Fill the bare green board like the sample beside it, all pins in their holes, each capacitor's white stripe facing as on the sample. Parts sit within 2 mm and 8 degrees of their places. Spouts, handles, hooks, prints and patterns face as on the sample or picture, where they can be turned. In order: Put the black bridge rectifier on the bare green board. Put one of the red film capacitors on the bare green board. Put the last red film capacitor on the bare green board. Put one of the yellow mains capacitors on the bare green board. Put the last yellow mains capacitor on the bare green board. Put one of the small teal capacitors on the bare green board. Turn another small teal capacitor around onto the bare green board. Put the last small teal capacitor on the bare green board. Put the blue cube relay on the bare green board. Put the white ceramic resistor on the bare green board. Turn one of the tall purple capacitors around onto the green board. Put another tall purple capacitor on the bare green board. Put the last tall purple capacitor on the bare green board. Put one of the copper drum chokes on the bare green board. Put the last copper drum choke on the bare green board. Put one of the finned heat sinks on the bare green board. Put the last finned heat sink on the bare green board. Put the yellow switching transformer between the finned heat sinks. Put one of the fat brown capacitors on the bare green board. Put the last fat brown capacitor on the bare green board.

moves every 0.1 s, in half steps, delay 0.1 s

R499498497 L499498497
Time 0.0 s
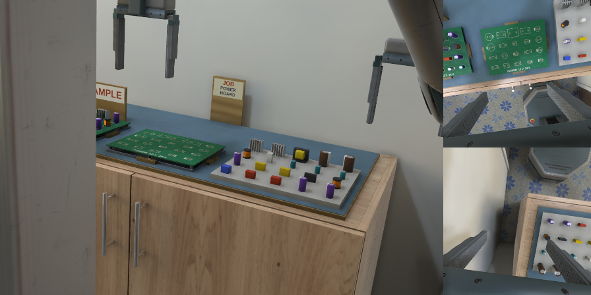C518 R599563500500600500410500543128e584525421 L459553547500600500590500457128e379494520

B501503501
B504511502
B508522504
B513533506
B517543509
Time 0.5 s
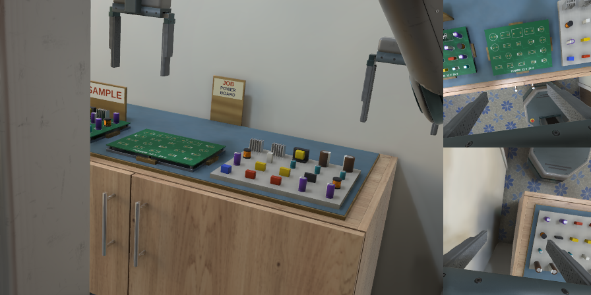C518 R594563506500600500410500543128e578525429 L453553552499600500591501457128e372494525

B520552510
B521558511
B523562512
B524565513
B524565513
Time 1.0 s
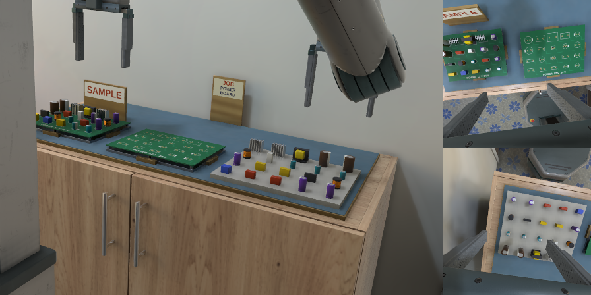C518 R565563535500600500408500539128e554525456 L423553575500600500592500461128e344494544

B523564513
B522560512
B520554511
B517546509
B514537508
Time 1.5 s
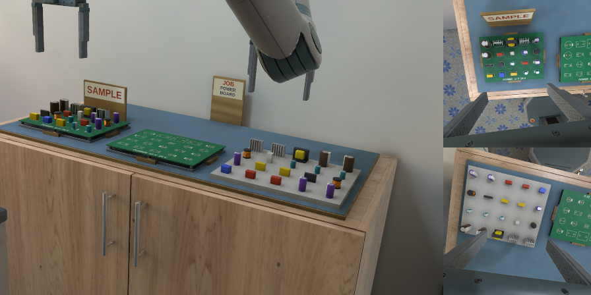C518 R538563561500600499406501535128e533525478 L394554595500600499594500465128e320494559

B510527506
B506516504
hold
hold
hold
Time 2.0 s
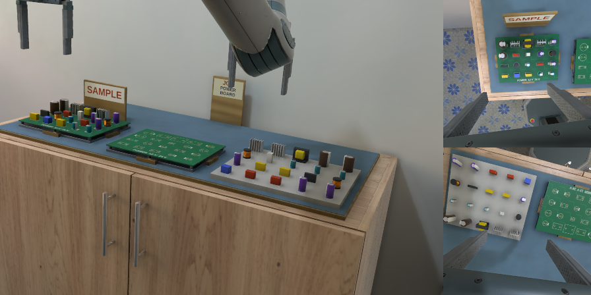C518 R529563569500600500406500534128e522525489 L384553601500600500594500466128e307494566

hold
hold
hold
hold
hold
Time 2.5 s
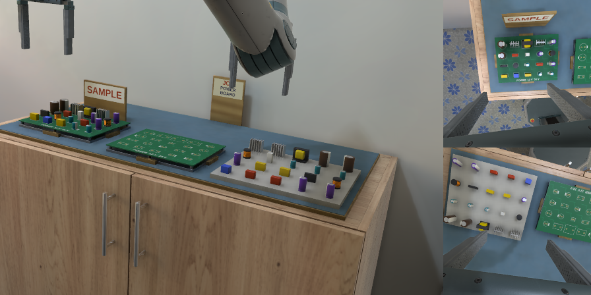C518 R529563569500600500406500534128e522525489 L385553601500600500594500466128e308494566

hold
R509494487500486500500e523486492 L503492499
R519488478500470500500e548472479 L503486504
R535478465500448500500e588450457 L503474511
R548472451502430501500e614426442 L504466514
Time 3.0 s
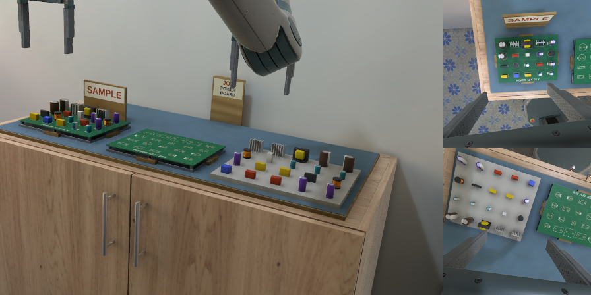C518 R531562567501600500403501522128e528522486 L385552602500600500594500466128e308493566

R558466441502416501500e627406431 L506460517
R559466434499410502500e627392426 L506458517
R560464433499408502500e616386427 L506458517
R560466433499408502500e595400431 L506458519
R560466433499408502500 L506458519
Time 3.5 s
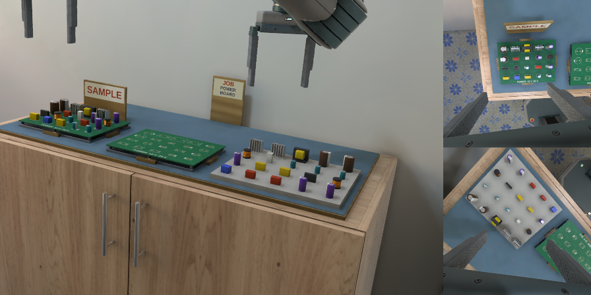C518 R543556556501600500406501466128e551503472 L386545605500600500594500466128e310490569

R559466434499408502500 L506458519
R559464434499408502500 L504458518
R557464438499410502500 L504460518e514470517
R549468445500420500500 L505464516e511464517
R539474455500436500500 L502472513e507464516
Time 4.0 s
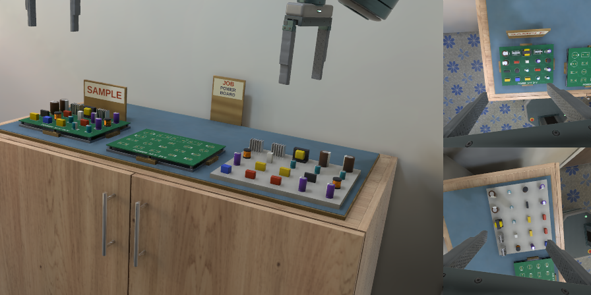C518 R553550545500600500437500422128e559494462 L387538609500600500594500466128e312487571

R525484471500458500500 L501480507e506476510
Le503484506
hold
hold
hold
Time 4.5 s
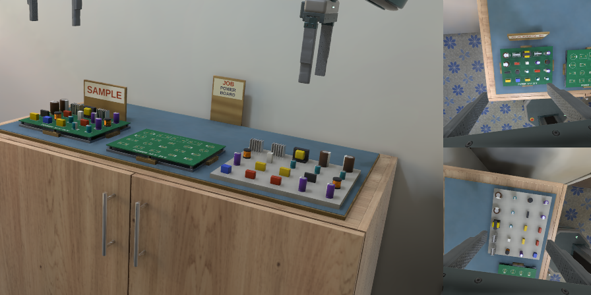C518 R557548541500600500457500409128e563490456 L388535610500600500594500466128e312482573

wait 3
R497496496
R496494495 L497498496
hold
hold
L496498498
R498498499 L496498498
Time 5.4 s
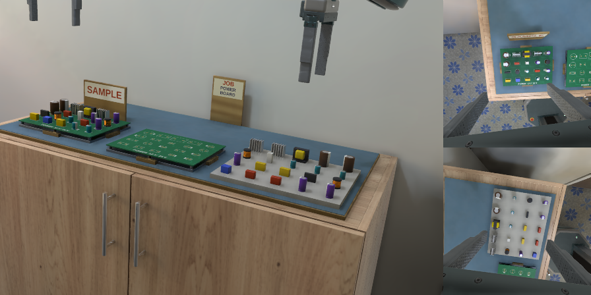C518 R557547541500600500457500410128e563489456 L388535610500600500594500466128e312482573

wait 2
R498500499 L496500498
R498510499e497514505 L499510497e506514501
R498524499e497528505 L499524497e506528501
R496542498e498544504 L499542497e506544501
R498556499e498556504 L498558499e504556500
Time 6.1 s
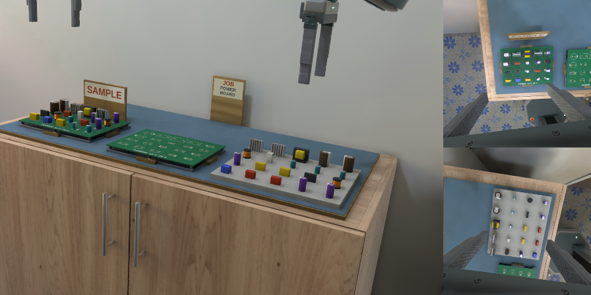C518 R557550541500600500457500410128e563492456 L388537610500600500594500466128e312485573

R499564497e498562504 L498566499e504562500
R499562497e498564504 L498564499e504564500
R497562496e498564504 L499562497e504564500
R496560498e498562504 L497560496e504562500
R496556498e497560505 L497556496e504560502
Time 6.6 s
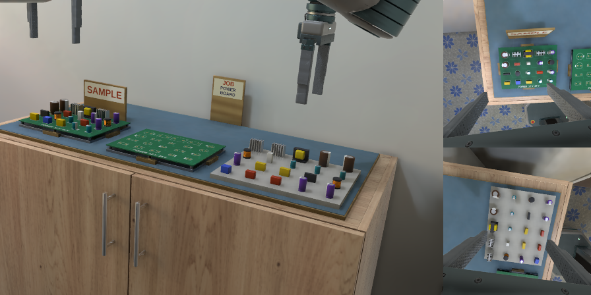C518 R557562541500600500457500410128e563504456 L388549610500600500594500466128e312496573

R498554499e499560506 L498556499e504558502
R498556499e499562506 L498558499e505560503
R498560499e499564506 L498560499e505562503
R499560497e498566504 L498560499e504564502
R499560497e498566504 L498560499e504564500
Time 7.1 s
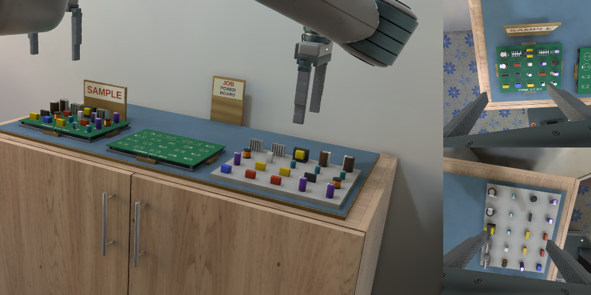C518 R557572541500600500457500410128e563513456 L388559610500600500594500466128e312505573

R499558497e498564504 L498558499e504562500
R498554499e499560506 L499554497e504560502
R498544499e501556507 L499544497e505554503
R498528499e501540507 L499528497
hold
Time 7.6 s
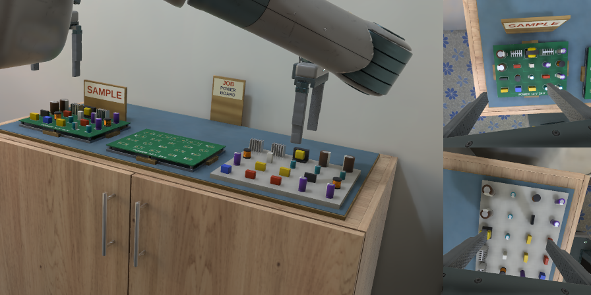C518 R557583541500600500457500410128e563524456 L388571610500600500594500466128e312517573

hold
hold
hold
hold
R502502488500500500460
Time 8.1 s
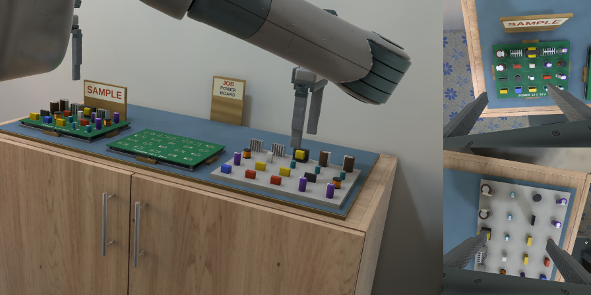C518 R557585541500600500457500410128e563527456 L388572610500600500594500466128e312519573

R507506472500500500460 L498500499
R514512450500500500460
R519520437502500501460
R521532434502500501460
R518546439502500501464
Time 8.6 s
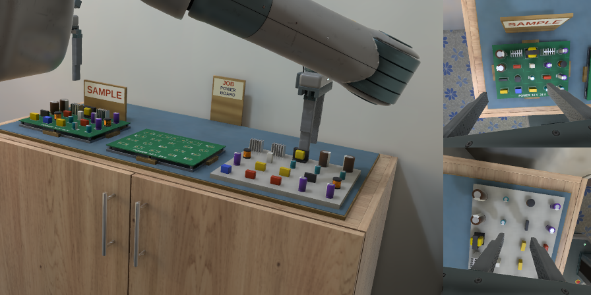C518 R559587534500600500457500410047e564526450 L388572610500600500594500466128e312519573

R512560458
R505570475 L498500499
R501570489
R498564495
R499550497
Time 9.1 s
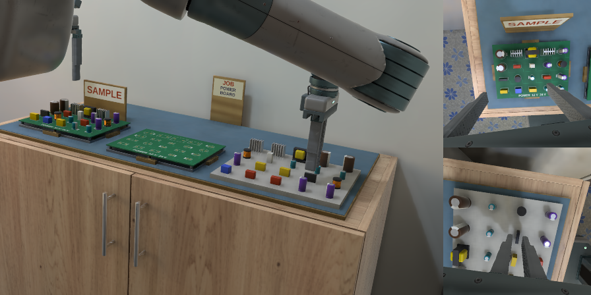C518 R561600527499600500457500410020e564528442 L388572610500600500594500466128e312519573

R498536499
hold
hold
hold
hold
